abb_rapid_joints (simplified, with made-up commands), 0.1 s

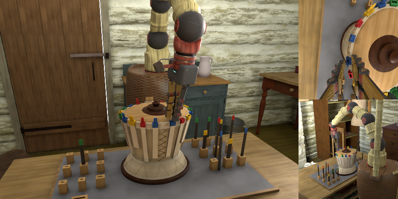R joints 23 32 25 70 -6 61 -105, 620 -272 290, -18 -2 -98, -98 8 17, 17. Torso joints 410. Base. Camera 1141 -642 551, -84 44 -32, 47 88 0
MoveAbsJ [22.7,32.2,25.4,69.6,-5.7,61.4,-105.3], v10, fine, tool0;
g_MoveTo 17.0;
Set_torso [409.6];
Set_base [0.0,0.0,0.0];

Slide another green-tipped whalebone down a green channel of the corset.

MoveAbsJ [22.7,31.9,24.7,69.2,-5.6,62.9,-105.4], v80, fine, tool0;
g_MoveTo 22.0;
Set_base [-0.1,-0.1,0.0];
